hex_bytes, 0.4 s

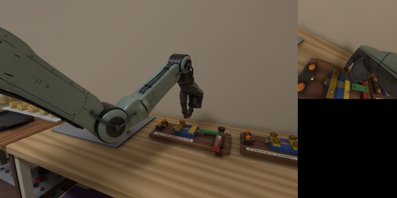R 182 263 779, 0 100 0, 67 0 74, 8, tips 20 37 148, 21 74 150, 8 54 76, -13 51 67. Base. Camera 362, 0 24 97, 100 0 0

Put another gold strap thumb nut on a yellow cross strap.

63E80A83D800800800FFF800800800800800800800800800800800800800800800
